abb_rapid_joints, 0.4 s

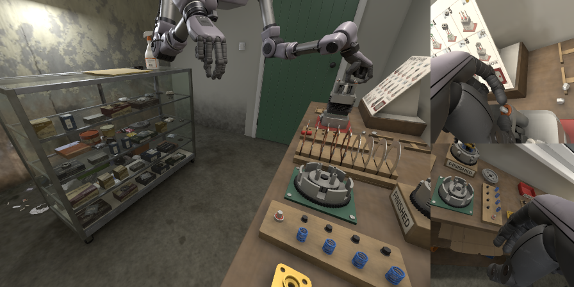R joints -6 14 126 10 -83 8, 431 -315 1087, 0 0 -100, 100 0 0, 24, tips 15 27 124, 22 66 126, 5 66 125, -11 41 66, -27 38 60. L joints 13 4 85 -27 -76 57, 529 388 1013, 1 2 -100, -57 -82 -2, 8, tips 16 -29 108, 22 -58 110, 5 -44 66, -12 -41 58, -27 -39 54. Torso joints 662. Base. Camera 878 -605 1143, -74 49 -46, 55 83 1
T_ROB_R: MoveAbsJ [-5.6,14.1,126.2,10.3,-82.8,8.4], vmax, fine, tool0;
T_ROB_R: g_MoveTo 24.0;
T_ROB_R: Set_thumb [14.7,27.3,124.3];
T_ROB_R: Set_index [22.2,66.3,125.6];
T_ROB_R: Set_middle [5.0,66.2,125.5];
T_ROB_R: Set_ring [-11.3,40.5,65.8];
T_ROB_R: Set_little [-27.1,37.8,59.5];
T_ROB_L: MoveAbsJ [13.5,4.4,85.0,-27.1,-76.2,56.5], vmax, fine, tool0;
T_ROB_L: g_MoveTo 7.6;
T_ROB_L: Set_thumb [15.7,-28.8,107.6];
T_ROB_L: Set_index [21.9,-58.4,109.5];
T_ROB_L: Set_middle [5.0,-44.4,66.0];
T_ROB_L: Set_ring [-11.6,-41.4,58.2];
T_ROB_L: Set_little [-27.4,-38.7,53.5];
Set_torso [662.3];
Set_base [0.0,0.0,0.0];

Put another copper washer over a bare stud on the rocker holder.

T_ROB_R: g_MoveTo 24.1;
T_ROB_R: Set_thumb [14.8,26.8,124.6];
T_ROB_R: Set_index [22.3,66.2,125.6];
T_ROB_R: Set_middle [5.0,66.8,124.8];
T_ROB_R: Set_ring [-11.5,40.5,65.8];
T_ROB_R: Set_little [-27.4,37.8,58.7];
T_ROB_L: MoveAbsJ [13.5,4.4,85.3,-27.1,-76.5,56.3], vmax, fine, tool0;
T_ROB_L: g_MoveTo 22.2;
T_ROB_L: Set_thumb [15.7,-18.8,108.6];
T_ROB_L: Set_index [23.3,-68.0,109.6];
T_ROB_L: Set_middle [5.0,-44.0,72.8];
T_ROB_L: Set_ring [-11.5,-40.0,65.0];
T_ROB_L: Set_little [-27.1,-37.8,59.0];
